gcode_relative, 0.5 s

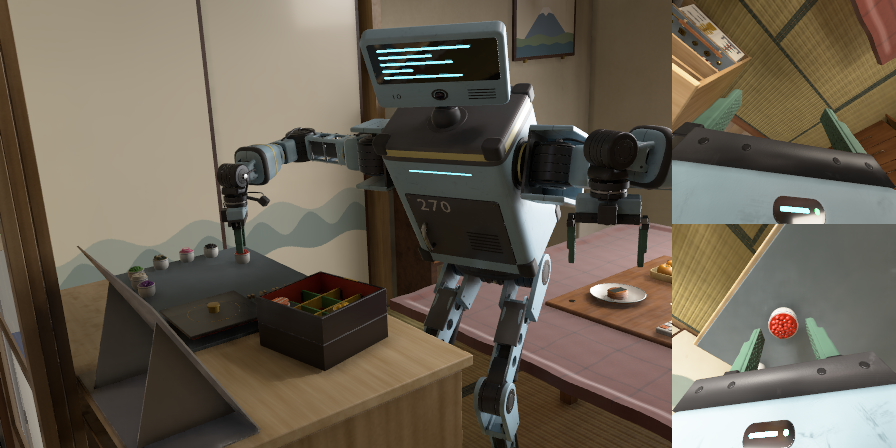R 307 -584 61, -1 0 -100, 78 63 -1, 59. L 355 445 188, 0 0 -100, -25 97 0, 110. Base. Camera 1615 773 613, -77 -59 -26, -59 80 -6

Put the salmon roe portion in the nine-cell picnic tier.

T1 G91 G1 X-0.3 Y0.1 Z-13.1
